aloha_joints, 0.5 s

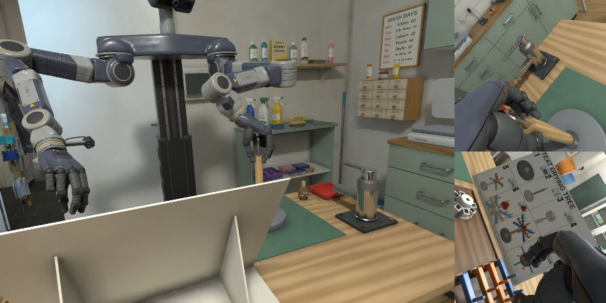R joints 68 95 -128 91 29 1 45, 545 -335 165, 34 -9 -94, 78 59 22, 46, tips 15 17 124, 24 77 125, 6 77 125, -10 40 66, -21 39 60. L joints 21 82 -97 86 57 -109 135, 506 156 201, 0 0 -100, -32 -95 0, 16, tips 15 -30 124, 24 -60 125, 6 -62 125, -10 -40 61, -21 -39 55. Torso joints 709. Base. Camera 1178 -178 402, -92 32 -23, 34 94 -5
[0.367, 1.434, -1.702, 1.505, 0.998, -1.904, 2.359, 0.16, 0.015, -0.030, 0.124, 0.024, -0.060, 0.125, 0.006, -0.062, 0.125, -0.010, -0.040, 0.061, -0.021, -0.039, 0.055, 1.186, 1.660, -2.236, 1.595, 0.515, 0.016, 0.789, 0.48, 0.015, 0.017, 0.124, 0.024, 0.077, 0.125, 0.006, 0.077, 0.125, -0.010, 0.040, 0.066, -0.021, 0.039, 0.060, 0.709, 0.000, 0.000, 0.000]

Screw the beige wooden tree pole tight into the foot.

[0.699, 1.540, -1.857, 1.853, 0.789, -1.281, 1.640, 0.01, 0.016, -0.047, 0.119, 0.023, -0.052, 0.123, 0.005, -0.055, 0.122, -0.010, -0.041, 0.058, -0.021, -0.040, 0.052, 1.184, 1.653, -2.236, 1.589, 0.513, 0.016, 0.787, 0.48, 0.015, 0.016, 0.124, 0.024, 0.077, 0.125, 0.006, 0.077, 0.125, -0.010, 0.040, 0.066, -0.021, 0.039, 0.060, 0.711, 0.000, 0.000, 0.000]
